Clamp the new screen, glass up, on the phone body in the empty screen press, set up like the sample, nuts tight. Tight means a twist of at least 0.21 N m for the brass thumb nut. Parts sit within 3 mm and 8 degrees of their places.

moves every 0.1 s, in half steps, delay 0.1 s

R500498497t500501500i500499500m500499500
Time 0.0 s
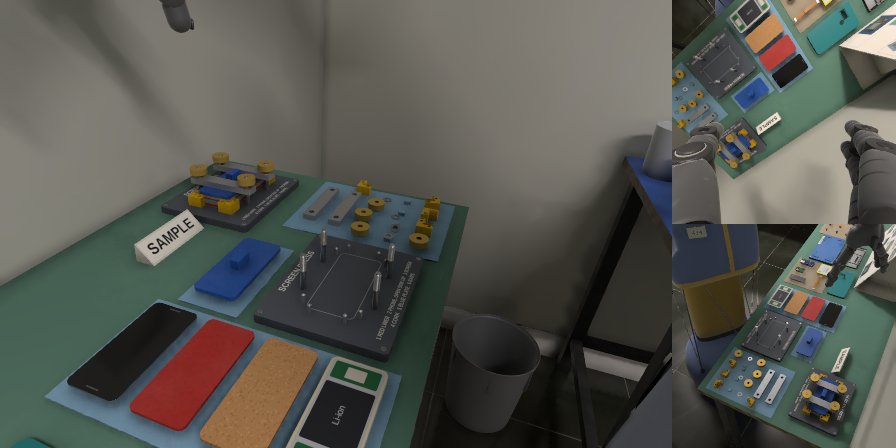C530 R443510356500600500413500451152t500408677i515590678m485590678e552408379

R508500501t500509500i500491500m500491500
R520502508t500512500i500488500m500488500
R534504517500502500500t500511500i500489500m500489500
R547506525500506500500t500509499i500490499m500490499
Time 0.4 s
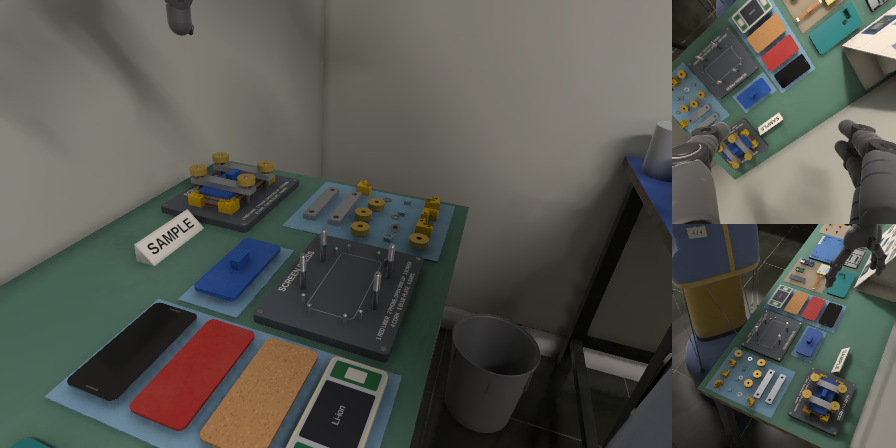C530 R447511358500600500413500451136t500420677i515579679m485579679e555408382

R560510533500512500500t500507500i500489500m500489500
R572514539500520500500t500506500i500489500m500489500e557506560
R580516544500526500500t500506500i500489500m500489500e570490546
R581516545500532500500t500507500i500489500m500489500e574484538
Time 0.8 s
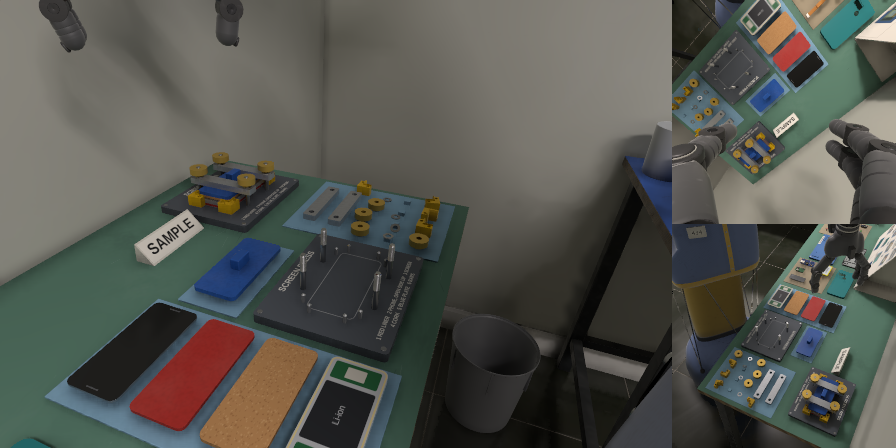C530 R459514366500600500408500461118t500427677i515567678m485567678e564409391

R583514544499534498500t500507500i500489500m500489500e571496545
R581516545499534498500t500508500i500489500m500489500e569510556
R581518548500534497500t500508500i500488500m500488500e569518556
R581516545500534497500t500509500i500488500m500488500e570520553
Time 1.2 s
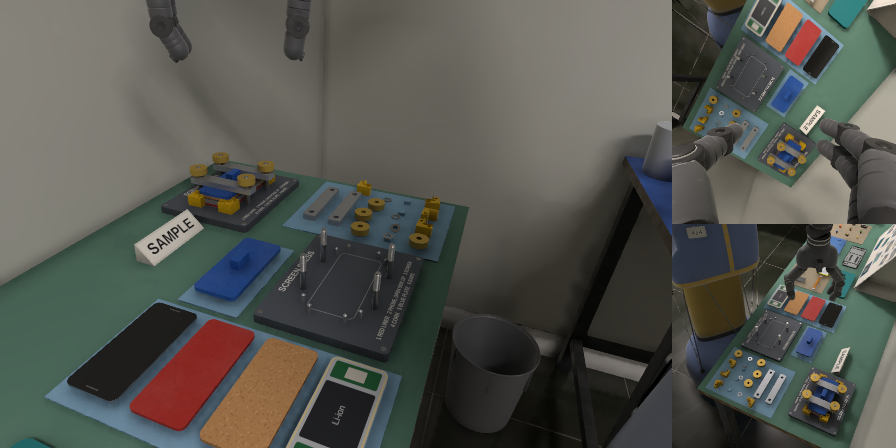C530 R479518377500600500401500488093t500437677i515553678m485553678e584408404

R580516544502534499500t500509500i500488500m500488500e572520549
R580514544502534499500t500509500i500488500m500488500e574518545
R580518544499534498500t500509500i500488500m500488500e575520543
R580520544499534498500t500511500i500488500m500488500e575522540
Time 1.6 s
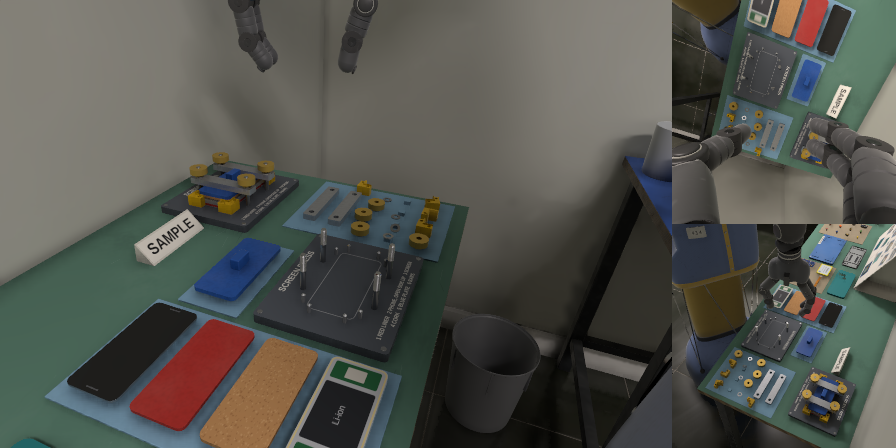C530 R495522386499600501401499511072t500446677i515540678m485540678e597411412

R579524545500534497500t500511500i500487500m500487500e574526538
R577526543502534499500t500512500i500494500m500494500e573528537
R576530541502534499500t500512500i500494500m500494500e572530535
R576532541500534497500t500513500e572530532
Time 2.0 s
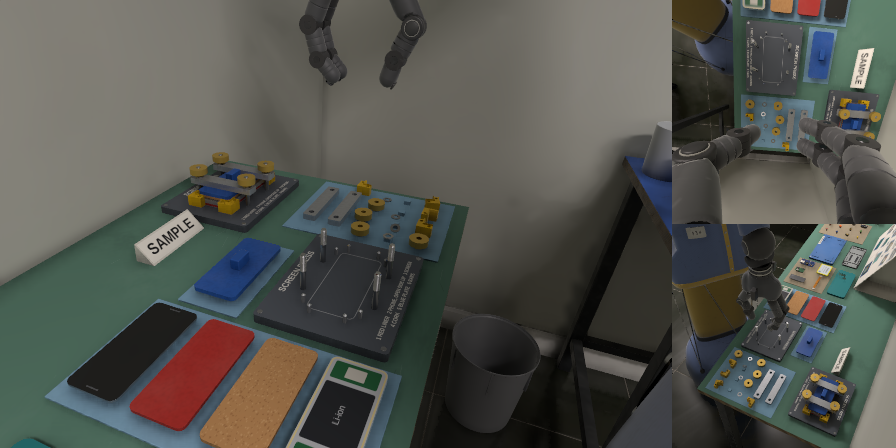C530 R514528397500600501408499538044t500461677i515528678m485528678e618418422

R576536541499534498500i500499500m500499500e572534529
R573540541500534500500t500508498i500492498m500492498e574536528
R572544539502534499500t500504500i500499500m500499500
R571546538502534499500t500507498i500495499m500495499
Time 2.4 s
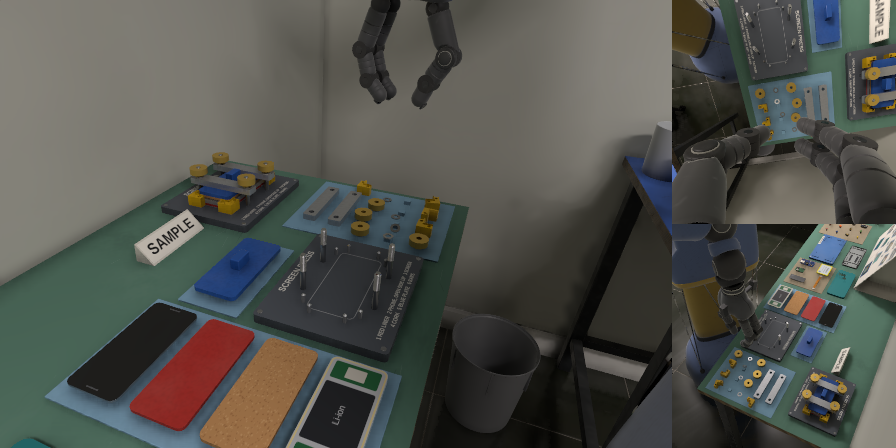C530 R530537407500600500421500561028t500472676i515523677m485523677e634425428

R568548537500532497500t500513496i500492497m500492497
R567552536500528497500t500501500i500502500m500502500e564544521
R560550533502522499500t500496502i500504501m500504501e559538514
R551544527500514500500e553536512
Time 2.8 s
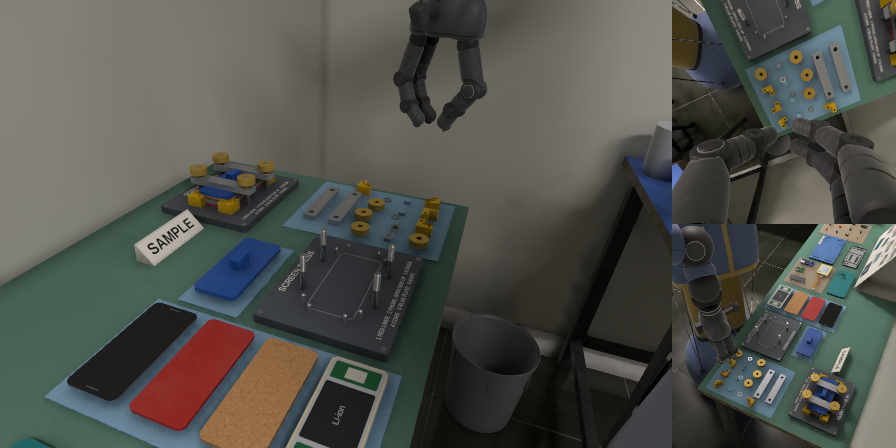C530 R545549415501600500435500576023t500477676i515522677m485522677e647434432

R539534521500508500500t500497501
R530526515
R516516508
R506506501502500499500
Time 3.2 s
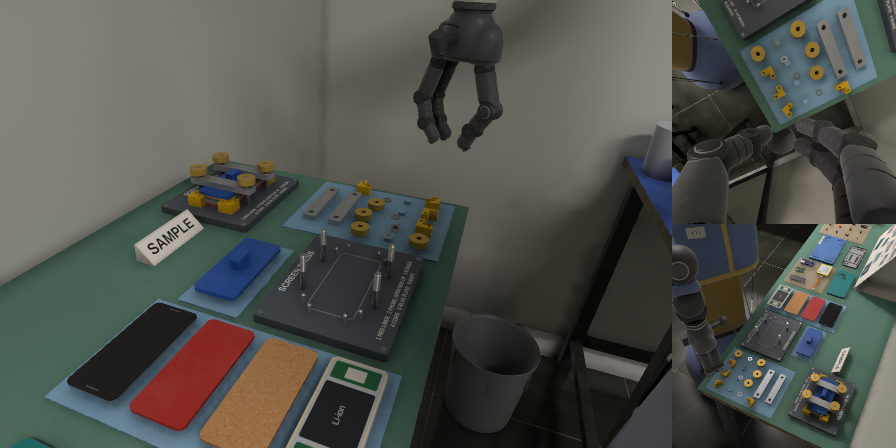C530 R552555419500600500438500578028t500474677i515525678m485525678e654439434

hold
hold
hold
hold
R498494497
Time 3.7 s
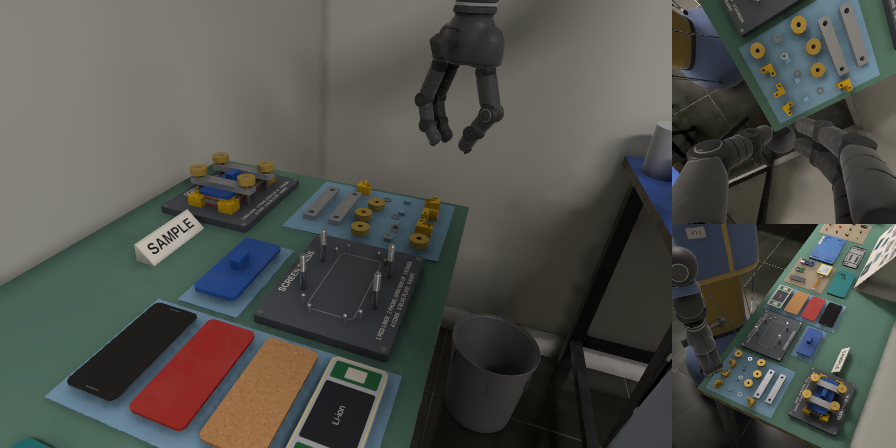C530 R552556419501600500438500578028t500474677i515525678m485525678e654439434

hold
R499496496
hold
hold
hold
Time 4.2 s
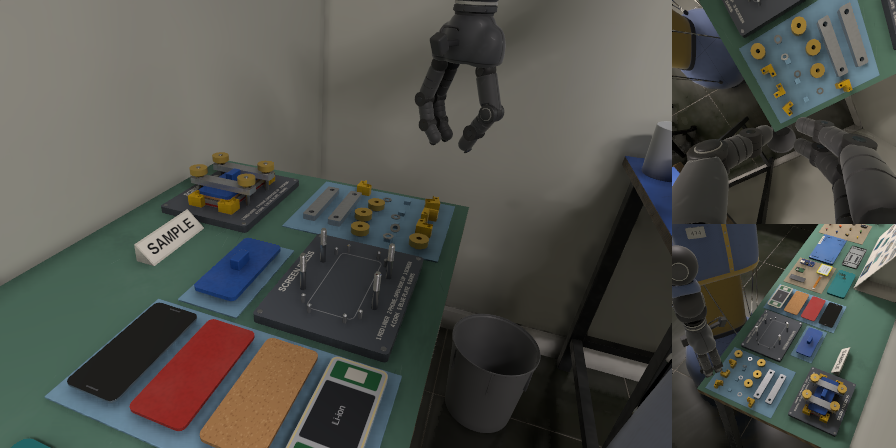C530 R552555419501600500438500578028t500474677i515525678m485525678e653439434

R498502497
R495510496
R493524497
R493538497
R492552496e487530516
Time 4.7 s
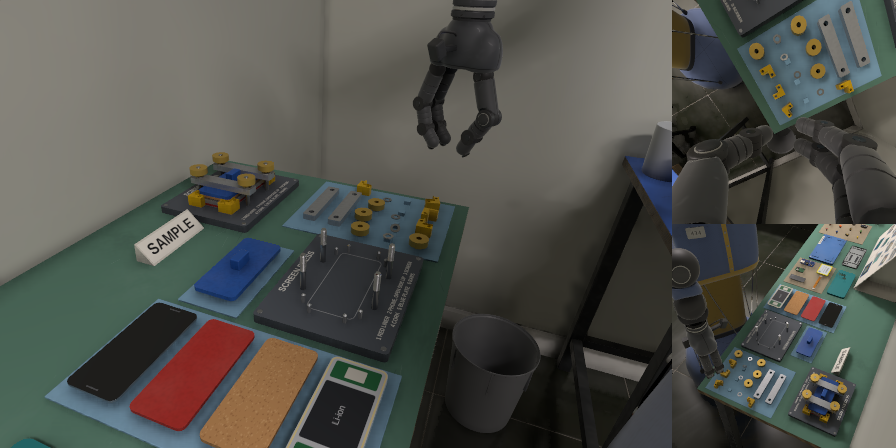C530 R551559419501600500438500578028t500474677i515525678m485525678e651442436

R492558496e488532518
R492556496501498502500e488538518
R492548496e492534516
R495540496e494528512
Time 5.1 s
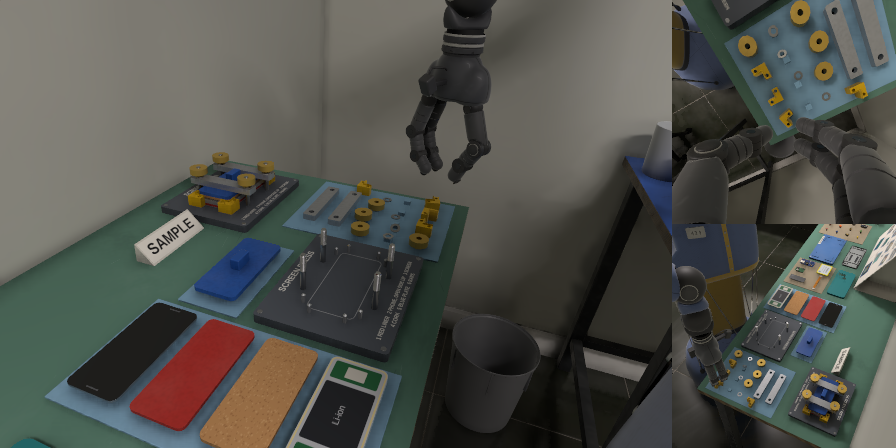C530 R549572418500600500437500578028t500474677i515525678m485525678e647449439

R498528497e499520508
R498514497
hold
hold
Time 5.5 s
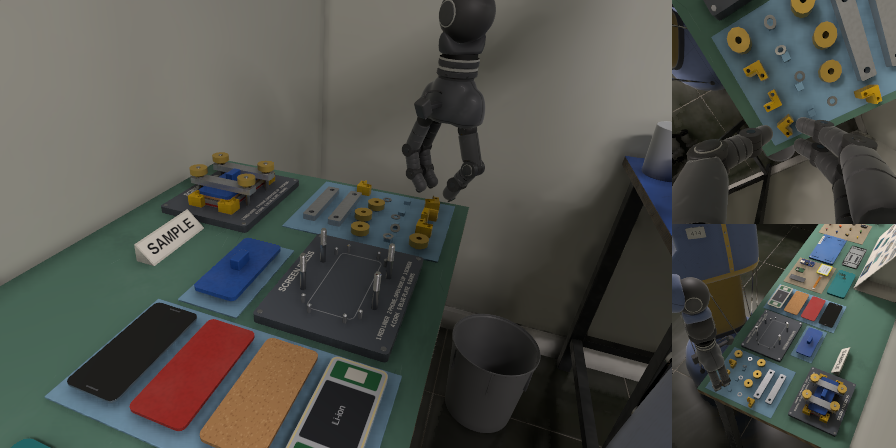C530 R549577418500600500437500578028t500474677i515525678m485525678e646451440

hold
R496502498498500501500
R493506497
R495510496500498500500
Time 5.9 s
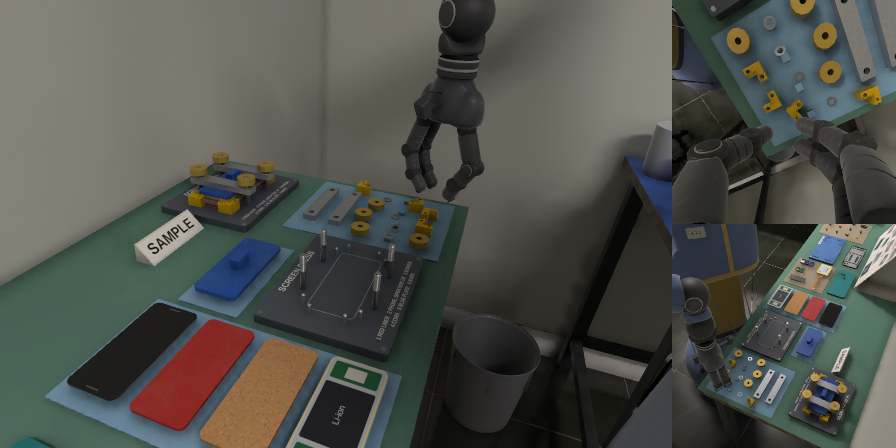C530 R548578418500600500437500578028t500474677i515525678m485525678e646452440

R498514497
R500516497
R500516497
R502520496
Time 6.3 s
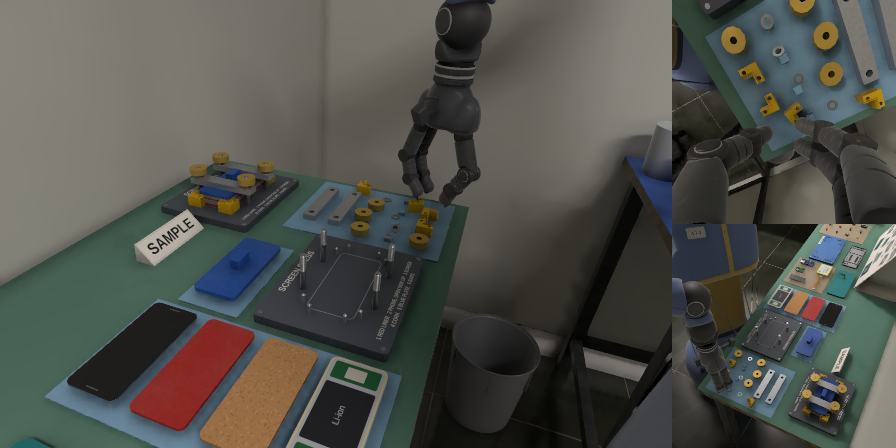C530 R547580419499600500436499577028t500474677i515523676m485525678e645453441

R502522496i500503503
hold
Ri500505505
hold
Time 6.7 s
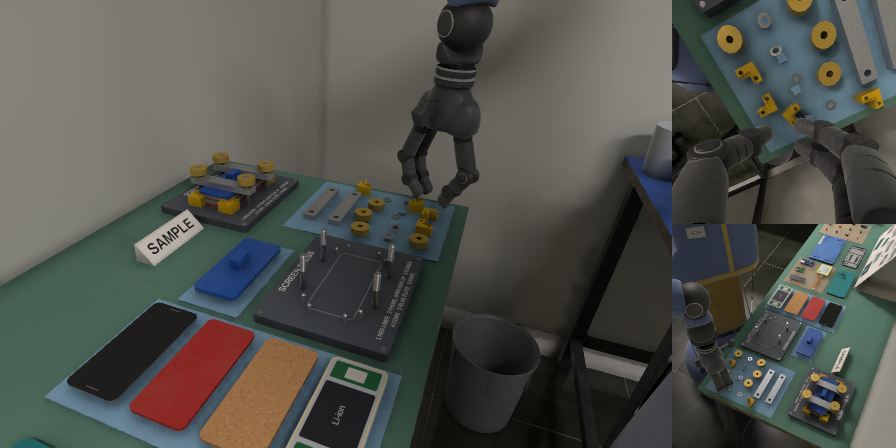C530 R547580419498600501437498577027t500474677i515522675m485525678e646454441

Ri500506506
R504516492t500504500i500504505m500496500
R504506492t500505500i500502504m500495500
R504494495498498494500t500505500i500500503
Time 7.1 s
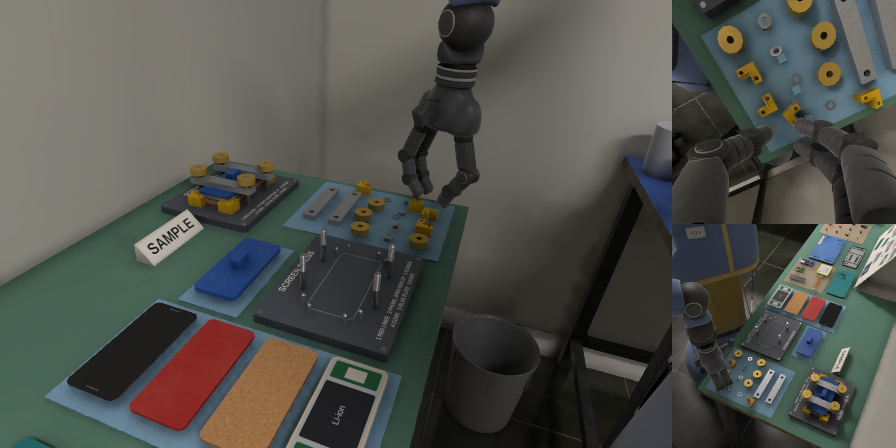C530 R547580419498600501437498577023t500477677i515523676m485522678e646454441

R502480496498484494500i500499502m500497500e494482495
R502470496499466496500i500496501e500476493
R499470496500440500500t500502500i500499500m500499500e503474490
R499478496500418500500t500501500i500498500e501478492
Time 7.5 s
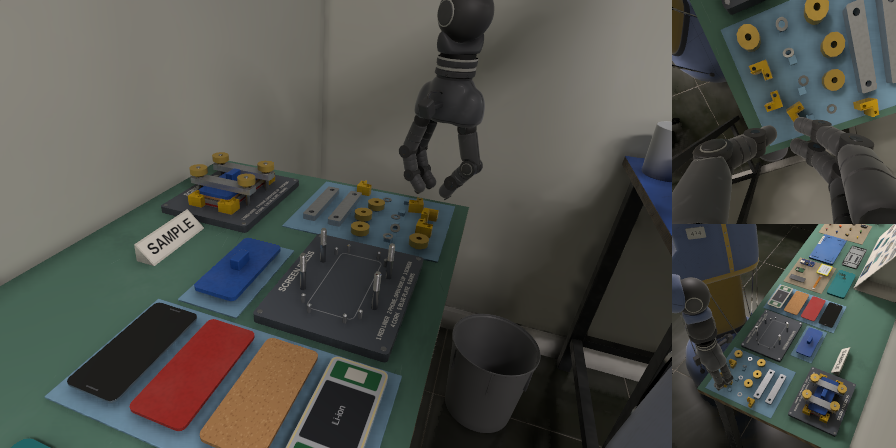C530 R548575418499600500419499559018t500479677i515521678m485519678e646449439

R498484497500406500500i500498500e495486493
R496486498500404500500t500499500e495486493
R493488497500404500500e494484495
R490490497500404500500e489488495
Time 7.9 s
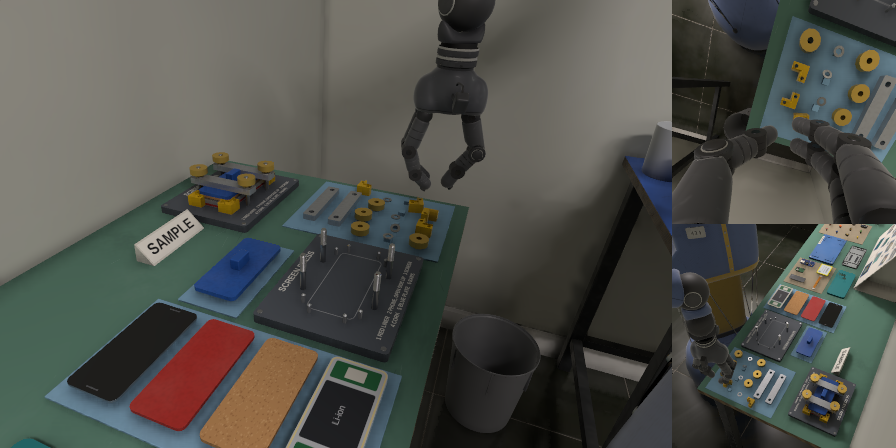C530 R547573418500600500400500493017t500480677i515519678m485519678e645445437

R490494497501404502500e488488494
R490498497501404502500e489490495
R489500495500404500500e486490498
R487500495500402500500e483492497
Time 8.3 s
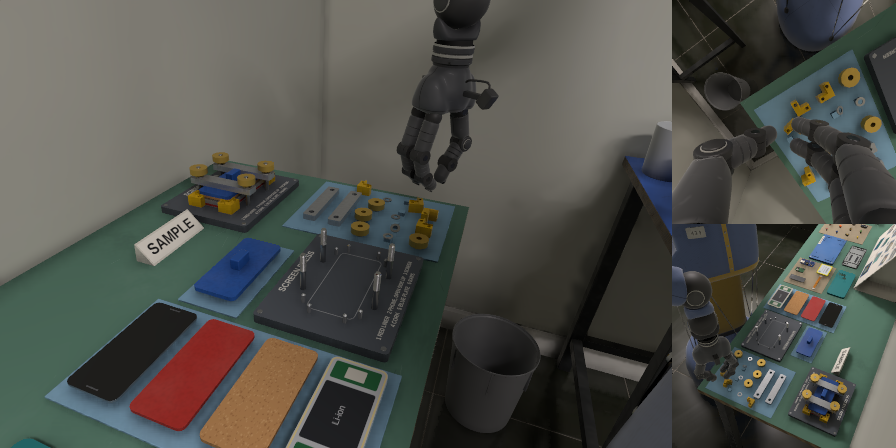C530 R545573418500600499429499429017t500479677i515519678m485519678e642441436

R488502496501404502500e485492496
R490504497501404502500e485492496
R489504495501404502500e483492497
R489504495501404502500e482492496
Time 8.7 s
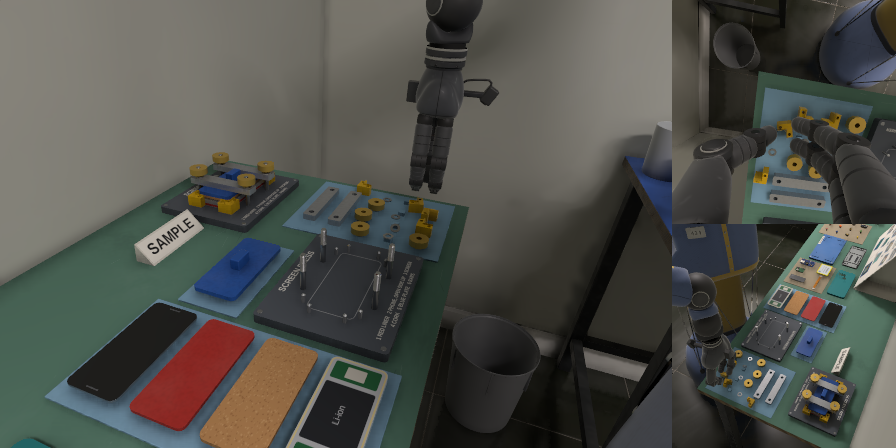C530 R543574418500600500493500400017t500479677i515519678m485519678e638438435

R490504497501404502500e485492496
R490508497500412500500e487496499
R492514496500422500500e484502502
R495514496500448500500
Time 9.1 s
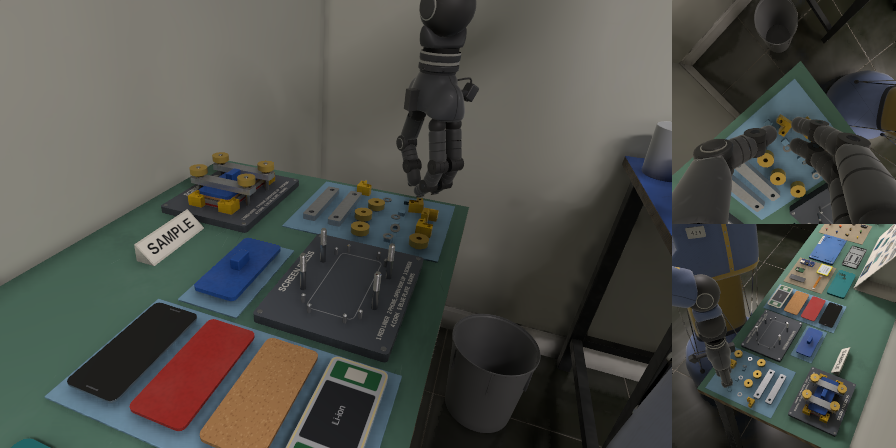C530 R541576417500600499555499417017t500479677i515519678m485519678e634437434

R496504498501478502500
R499498498
hold
R500498497500500500500t500499500i500501500m500501500
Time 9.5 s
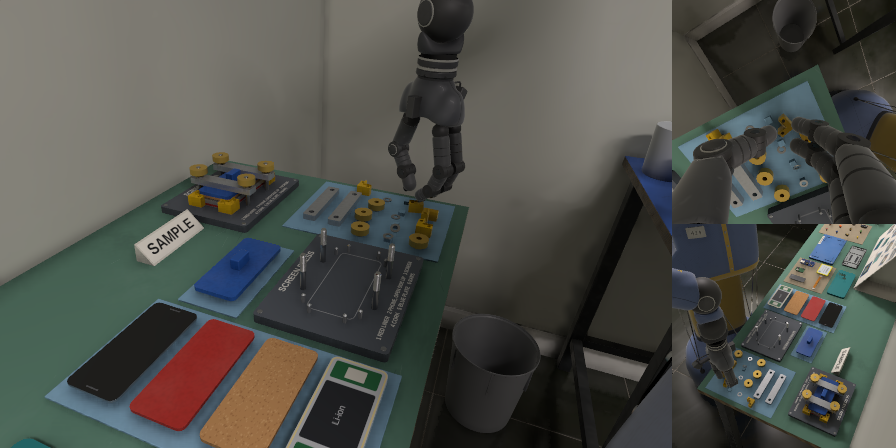C530 R540577417499600500563500422017t500479677i515519678m485519678e633437434

R499498498500484500500t500494500i500507500m500506500
R499498498502458499500e506518508
R499496498502434499500m500505500e508526511
R499498498500416500500
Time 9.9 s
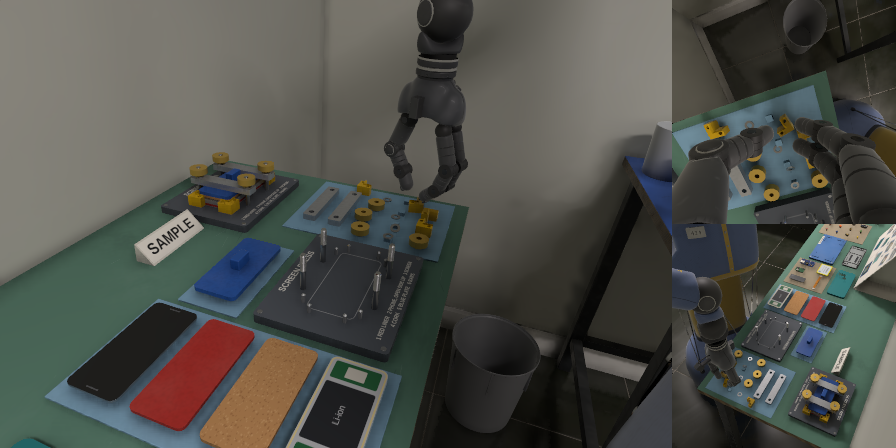C530 R540577417500600500582500443028t500474677i515525678m485524678e634439436

R499496498500418500500
R499498498500432500500e495490496
R499496498500456500500
hold
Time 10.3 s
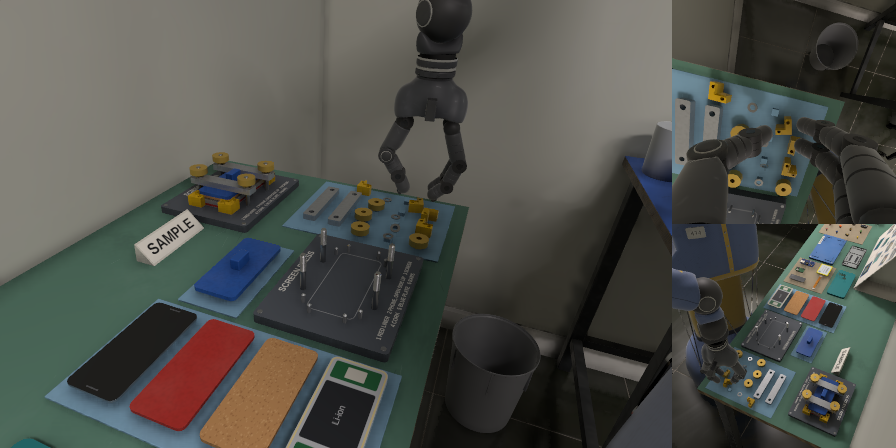C530 R540577418500600500599500486030t500473677i515526678m485525678e633438435

R500498497501496502500
hold
hold
R500500500
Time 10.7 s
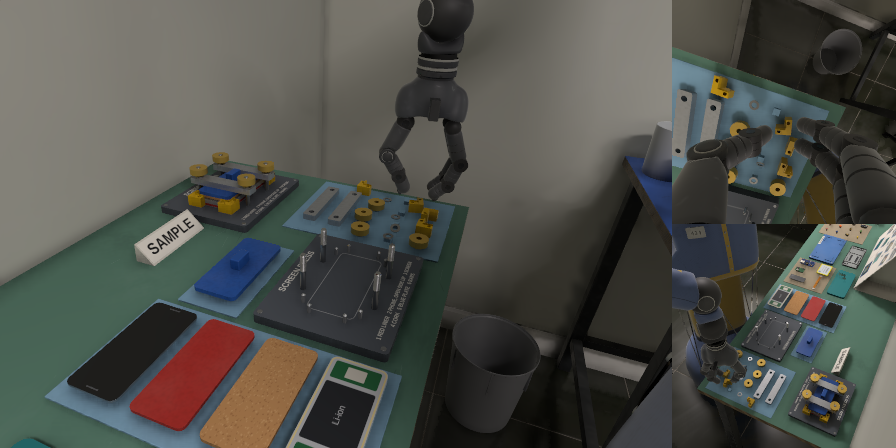C530 R540577418499600500600501491030t500473677i515526678m485525678e634437435

R500506503
R500510503500502500500
R500514500
R500514497
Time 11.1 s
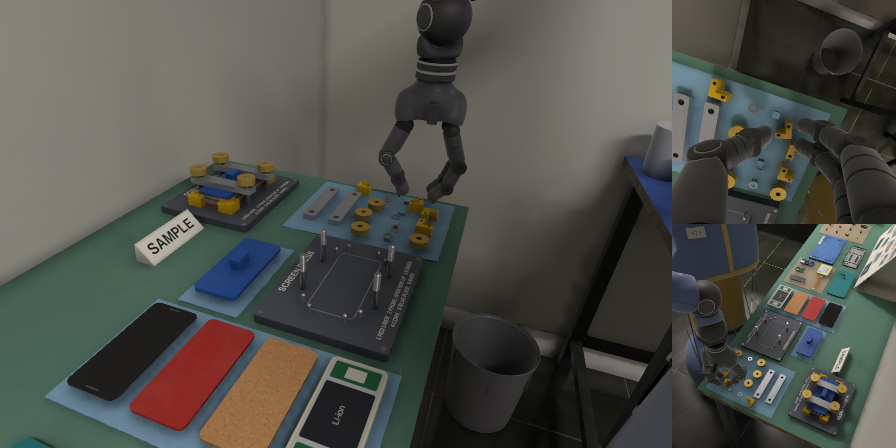C530 R540579419499600500599501490030t500473677i515526678m485525678e633439436

R499516496
R498514497
R499510498
R500504497
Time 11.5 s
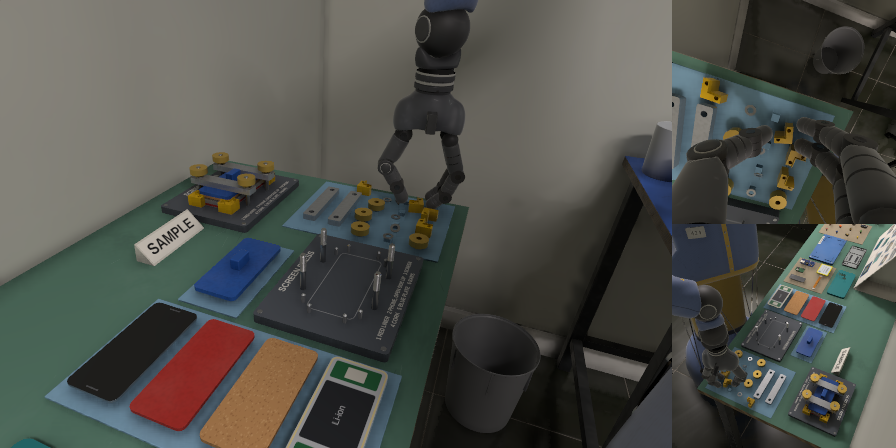C530 R540583419500600500599500490030t500473677i515526678m485525678e632442437

R500500497
hold
hold
R498498494t500505500i500494500m500495500
hold
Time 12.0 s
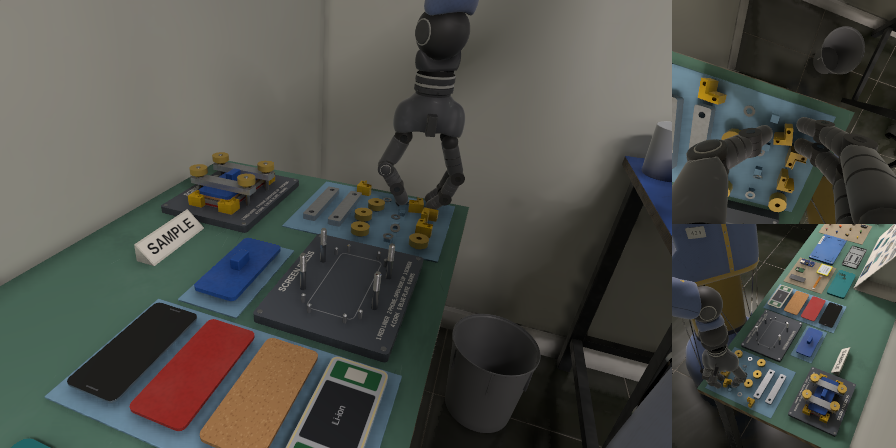C530 R540583418499600500599501490028t500474677i515525678m485525678e632442437

Rt500505500i500494500
R499496496t500502500i500494500m500495500
R499486496t500503499i500497499m500498499
R499476496t500509497i500494498m500494498
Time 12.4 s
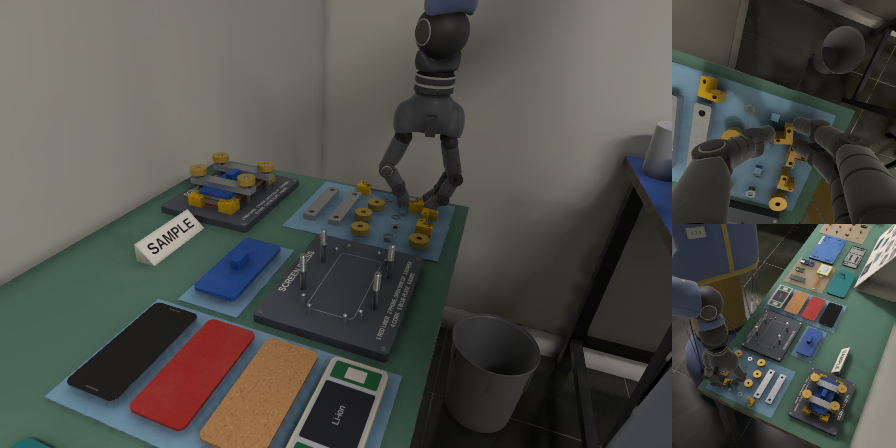C530 R540582418499600500599501490021t500477677i515520679m485521679e632441437

R495464489t500514494i500491496m500490496
R490458475t500515494i500490496m500489496e495472486
R482458454499502498500t500511496i500491497m500490497
R471462432499506498500t500506499m500494499
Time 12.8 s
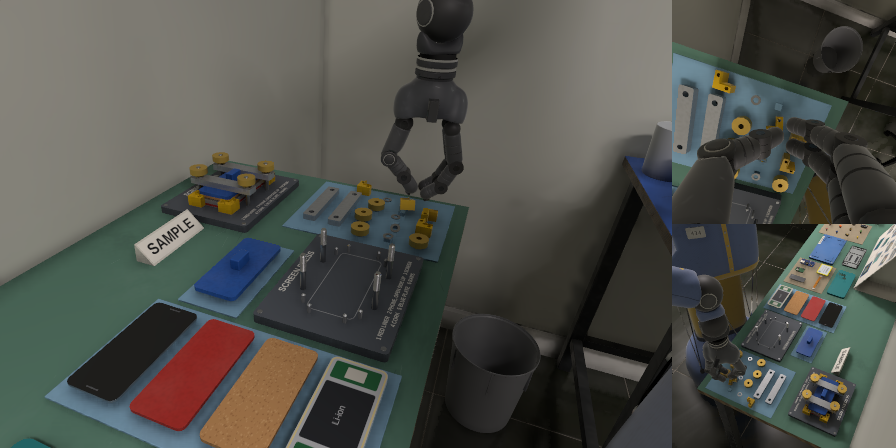C530 R538575413500600500599500489000t500491671i515510675m485511675e631435434

R465470417500508500500t500492505i500504503m500504503
R477482440t500494506i500503504m500502504
Rt500496504i500501503
R500498497t500502501i500497501m500497501
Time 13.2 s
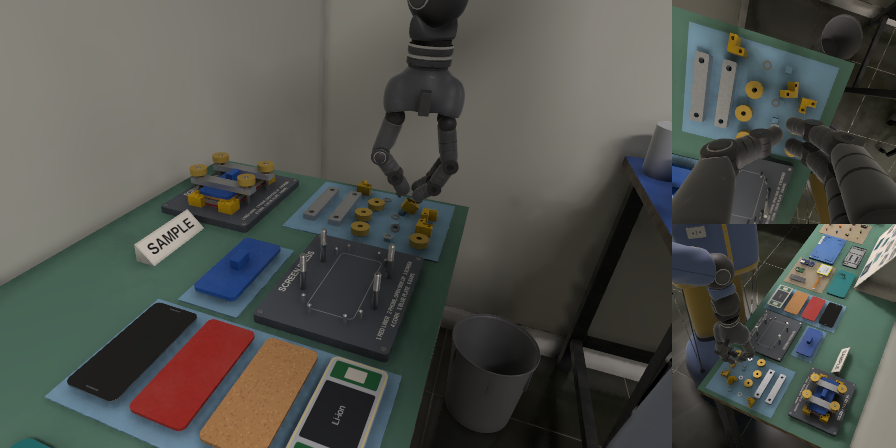C530 R534571401500600500599500486003t500486677i515512678m485513678e624433432

R502498499500500500500t500499500i500502500m500501500
R494502502t500492500i500508500m500507500
R489508508
R485518513
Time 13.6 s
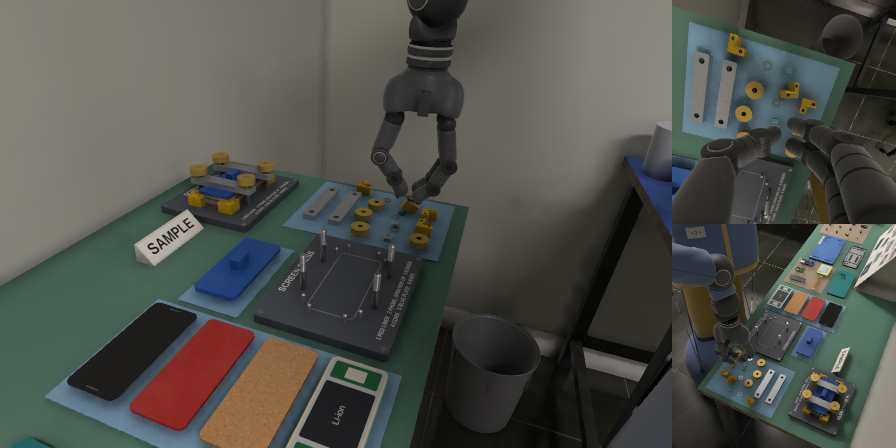C530 R533571402500600500599500486009t500484676i515515678m485515678e624433432

R484528516i500503500
R488532511
R493532505
R497528500
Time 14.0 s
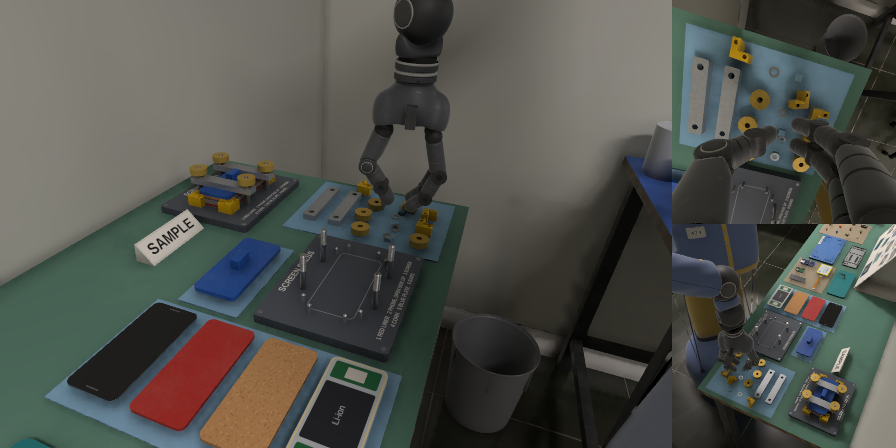C530 R530579406500600500599500486017t500480676i515519678m485519678e620439435

R499522498500500500500
R501512502
R503504505e503502500
R503498508
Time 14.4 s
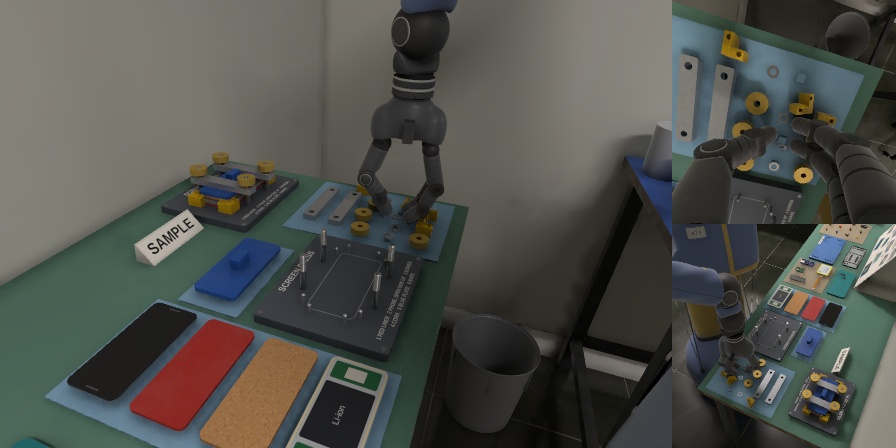C530 R531582406500600500599500486017t500480676i515519678m485519678e619441436

R503496508
R503498508
R503498508
R502498506
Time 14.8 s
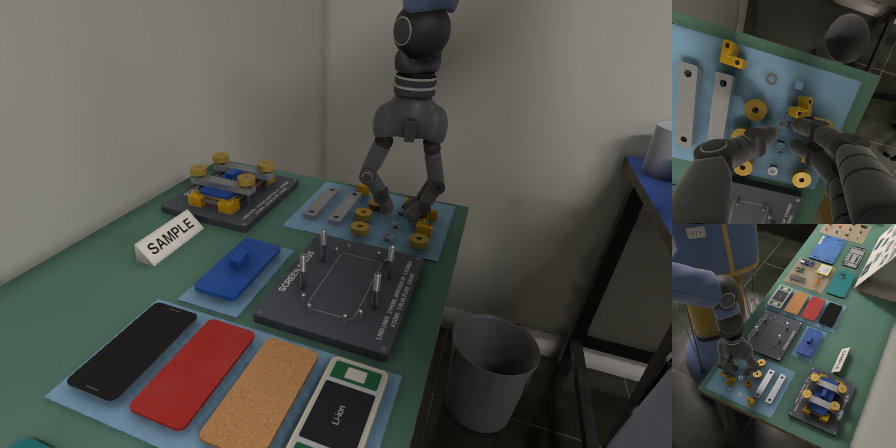C530 R531582408500600500599500486017t500480676i515519678m485519678e620441436

R502498503
R502494499
R500490497
R501482502500510500500
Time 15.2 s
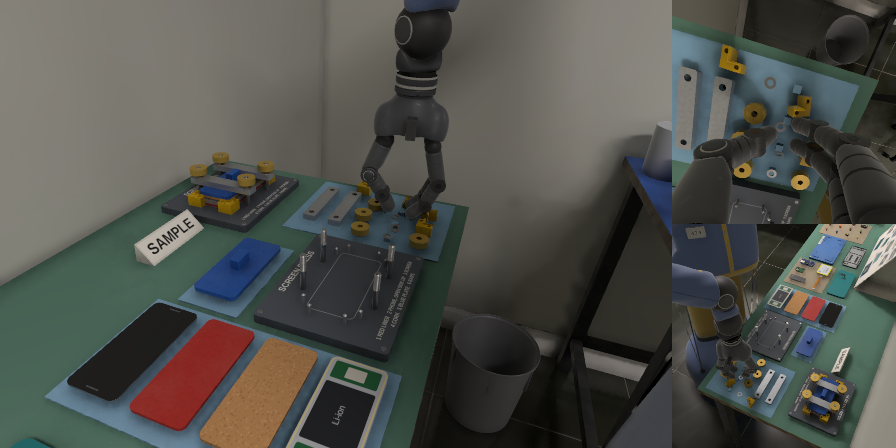C530 R532582409500600500599500486017t500480676i515519678m485519678e621441436

R505474507500526500500
R511472519500556500500
R518476529500586500500e541506505
R520488532502586499500
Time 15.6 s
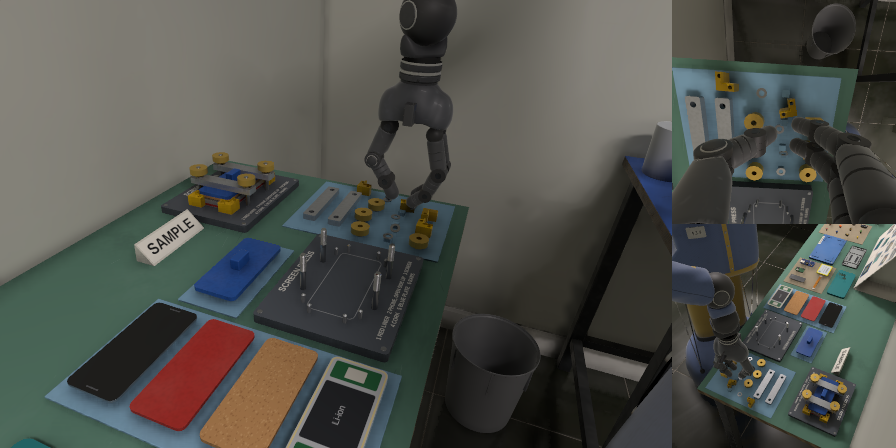C530 R534577413499600500586500449017t500480676i515519678m485519678e628440436

R517500527502570499500
R509506516500542500500
hold
hold
